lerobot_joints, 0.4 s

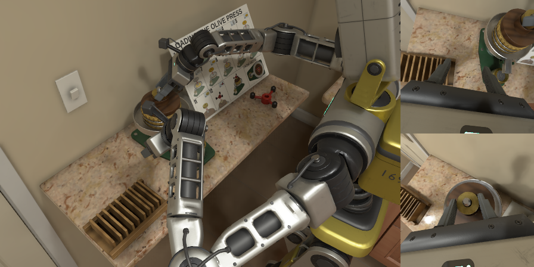R joints 84 12 -74 79 -119 68 31, 591 63 193, 53 38 -75, 59 -81 0, 46. L joints 59 66 -46 129 -117 82 43, 460 241 185, 60 -13 -79, -21 -98 0, 70. Torso joints 468. Base. Camera 35 668 827, 39 -58 -71, -83 -55 -1
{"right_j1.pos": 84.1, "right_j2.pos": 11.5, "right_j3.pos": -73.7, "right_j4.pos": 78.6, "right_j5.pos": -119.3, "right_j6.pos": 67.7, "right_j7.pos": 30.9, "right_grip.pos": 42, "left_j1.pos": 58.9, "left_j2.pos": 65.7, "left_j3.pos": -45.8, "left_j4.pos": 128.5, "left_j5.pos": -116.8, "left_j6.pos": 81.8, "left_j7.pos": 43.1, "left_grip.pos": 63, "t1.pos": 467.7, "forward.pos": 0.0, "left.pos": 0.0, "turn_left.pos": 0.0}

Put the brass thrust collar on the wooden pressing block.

{"right_j1.pos": 84.0, "right_j2.pos": 11.5, "right_j3.pos": -73.8, "right_j4.pos": 78.5, "right_j5.pos": -119.4, "right_j6.pos": 67.7, "right_j7.pos": 30.9, "right_grip.pos": 58, "left_j1.pos": 58.9, "left_j2.pos": 65.7, "left_j3.pos": -45.8, "left_j4.pos": 128.5, "left_j5.pos": -116.8, "left_j6.pos": 81.8, "left_j7.pos": 43.1, "left_grip.pos": 63, "t1.pos": 467.8, "forward.pos": 0.0, "left.pos": 0.0, "turn_left.pos": 0.0}
